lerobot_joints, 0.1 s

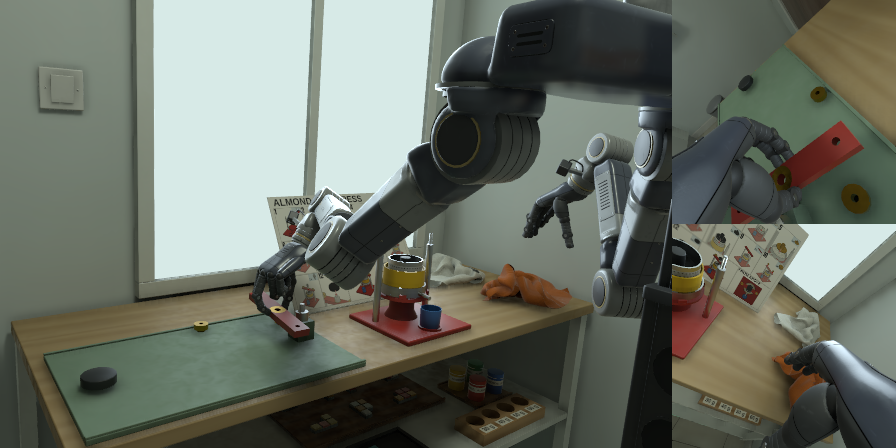R joints 36 27 -2 120 23 -113 -19, 416 -347 222, 0 0 -100, 100 0 0, 96, tips 15 -12 123, 21 106 124, 4 106 125, -13 107 122, -28 104 102. L joints 10 54 -45 49 1 -109 112, 585 256 73, -1 0 -100, 10 -100 0, 28, tips 15 -25 124, 24 -68 125, 6 -68 125, -10 -40 58, -21 -40 53. Torso joints 573. Base. Camera -409 696 452, 85 -49 -18, -49 -87 6
{"right_j1.pos": 36.4, "right_j2.pos": 27.5, "right_j3.pos": -1.8, "right_j4.pos": 119.7, "right_j5.pos": 22.7, "right_j6.pos": -113.4, "right_j7.pos": -19.1, "right_grip.pos": 100, "right_thumb_x.pos": 14.9, "right_thumb_y.pos": -12.0, "right_thumb_z.pos": 123.1, "right_index_x.pos": 21.1, "right_index_y.pos": 105.6, "right_index_z.pos": 124.2, "right_middle_x.pos": 3.9, "right_middle_y.pos": 106.3, "right_middle_z.pos": 125.3, "right_ring_x.pos": -12.5, "right_ring_y.pos": 106.7, "right_ring_z.pos": 121.6, "right_little_x.pos": -28.2, "right_little_y.pos": 104.4, "right_little_z.pos": 102.2, "left_j1.pos": 10.3, "left_j2.pos": 53.8, "left_j3.pos": -45.4, "left_j4.pos": 49.0, "left_j5.pos": 1.1, "left_j6.pos": -108.5, "left_j7.pos": 111.5, "left_grip.pos": 29, "left_thumb_x.pos": 15.1, "left_thumb_y.pos": -25.1, "left_thumb_z.pos": 124.2, "left_index_x.pos": 24.2, "left_index_y.pos": -67.8, "left_index_z.pos": 125.1, "left_middle_x.pos": 5.9, "left_middle_y.pos": -68.2, "left_middle_z.pos": 124.8, "left_ring_x.pos": -9.7, "left_ring_y.pos": -40.3, "left_ring_z.pos": 58.5, "left_little_x.pos": -21.3, "left_little_y.pos": -39.8, "left_little_z.pos": 53.2, "t1.pos": 572.8, "forward.pos": 0.0, "left.pos": 0.0, "turn_left.pos": 0.0}

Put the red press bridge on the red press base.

{"right_j1.pos": 36.4, "right_j2.pos": 27.3, "right_j3.pos": -1.8, "right_j4.pos": 119.7, "right_j5.pos": 22.8, "right_j6.pos": -113.3, "right_j7.pos": -19.2, "right_grip.pos": 100, "right_thumb_x.pos": 14.9, "right_thumb_y.pos": -12.0, "right_thumb_z.pos": 123.1, "right_index_x.pos": 21.1, "right_index_y.pos": 105.6, "right_index_z.pos": 124.3, "right_middle_x.pos": 3.9, "right_middle_y.pos": 106.3, "right_middle_z.pos": 125.3, "right_ring_x.pos": -12.6, "right_ring_y.pos": 106.7, "right_ring_z.pos": 121.6, "right_little_x.pos": -28.2, "right_little_y.pos": 104.3, "right_little_z.pos": 102.2, "left_j1.pos": 10.8, "left_j2.pos": 56.0, "left_j3.pos": -47.1, "left_j4.pos": 56.4, "left_j5.pos": 2.4, "left_j6.pos": -114.0, "left_j7.pos": 106.9, "left_grip.pos": 13, "left_thumb_x.pos": 18.4, "left_thumb_y.pos": -58.7, "left_thumb_z.pos": 111.1, "left_index_x.pos": 21.9, "left_index_y.pos": -50.2, "left_index_z.pos": 119.2, "left_middle_x.pos": 5.3, "left_middle_y.pos": -51.5, "left_middle_z.pos": 117.7, "left_ring_x.pos": -9.7, "left_ring_y.pos": -41.1, "left_ring_z.pos": 56.9, "left_little_x.pos": -21.3, "left_little_y.pos": -40.8, "left_little_z.pos": 51.2, "t1.pos": 573.3, "forward.pos": -0.1, "left.pos": 0.1, "turn_left.pos": 0.0}
